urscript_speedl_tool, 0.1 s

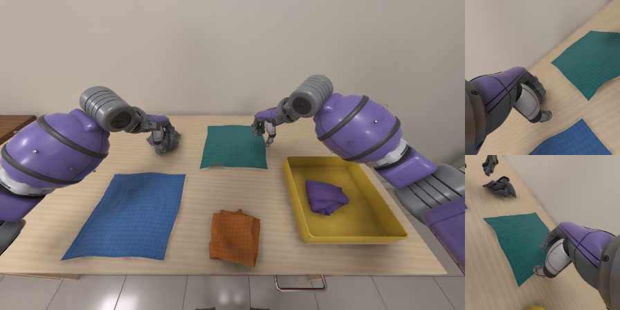R 103 359 401, 0 100 0, -50 0 87, 41, tips 15 19 124, 21 75 125, 4 75 126, -12 75 122. L -221 365 381, 0 100 1, -11 1 -99, 41, tips 15 -19 124, 21 -75 125, 4 -75 125, -12 -75 122. Base. Head 0 48. Camera 1292, 0 74 67, 100 0 0

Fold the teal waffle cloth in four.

speedl(in_tool([-0.031, 0.048, 0.037, -0.03, -0.01, 0.39]), a=5) # right
rq_move(137) # right
set_thumb([0.000, -0.009, 0.000]) # right
set_index([0.000, 0.014, 0.000]) # right
set_middle([0.000, 0.000, 0.000]) # right
set_ring([0.000, 0.000, 0.000]) # right
speedl(in_tool([0.095, -0.076, 0.031, 0.00, 0.00, -0.12]), a=5) # left
rq_move(138) # left
set_thumb([0.000, 0.000, 0.000]) # left
set_index([0.000, 0.000, 0.000]) # left
set_middle([0.000, 0.000, 0.000]) # left
set_ring([0.000, 0.000, 0.000]) # left
set_base([0.000, 0.000, 0.00])
set_head([0.00, 0.00])
